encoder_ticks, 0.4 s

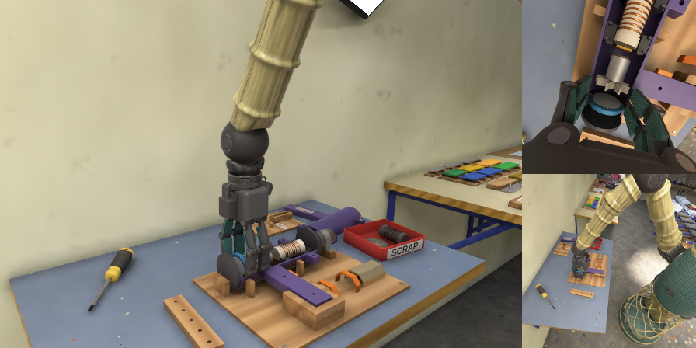R joints 142 6 -17 114 13 -28 89, 649 -406 57, 0 -1 -100, -88 47 0, 66. Torso joints 592. Base. Camera 344 240 411, 38 -89 -25, -92 -39 1
3659,2114,1850,3345,2193,1729,3066,66,592,0,0,2048

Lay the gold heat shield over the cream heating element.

3680,2107,1843,3347,2192,1708,3065,63,592,0,0,2048
